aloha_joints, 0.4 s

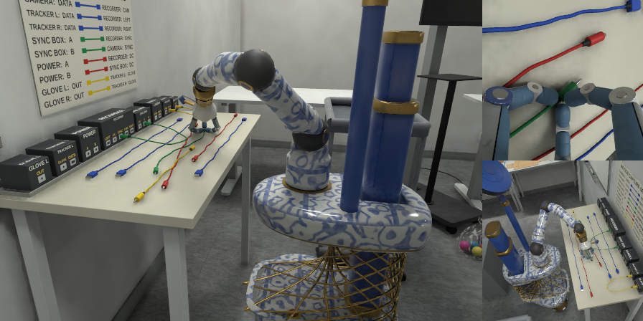R joints -65 52 -98 123 42 44 83, 451 -159 807, 18 -53 -83, -70 -66 27, 10, tips 0 -15 132, 10 5 131, -11 7 131. Torso joints 301. Base. Camera 74 1070 1156, 18 -92 -35, -98 -19 1
[-1.131, 0.913, -1.713, 2.143, 0.725, 0.770, 1.440, 0.07, 0.000, -0.015, 0.132, 0.010, 0.005, 0.131, -0.011, 0.007, 0.131, 0.301, 0.000, 0.000, 0.000]

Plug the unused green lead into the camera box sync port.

[-1.133, 0.910, -1.723, 2.136, 0.717, 0.783, 1.441, 0.04, 0.000, -0.014, 0.132, 0.008, 0.004, 0.130, -0.008, 0.005, 0.130, 0.301, 0.000, 0.000, 0.000]
